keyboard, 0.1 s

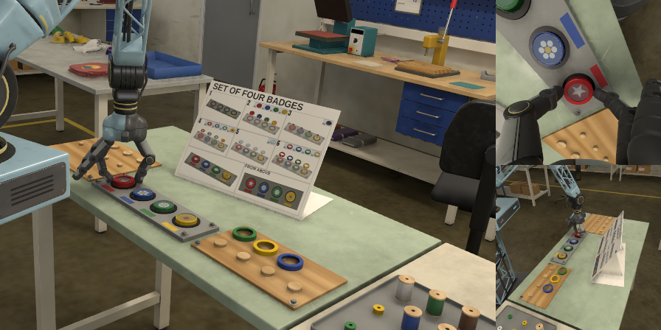R -280 583 1441, 0 100 0, -99 0 -14, 54, tips 0 -39 176, 30 118 163, 0 38 178, -30 114 166. Camera 615, 3 34 94, 100 -9 0

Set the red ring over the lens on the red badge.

> r1 z4 thumb 0 -1 0 middle 0 2 0
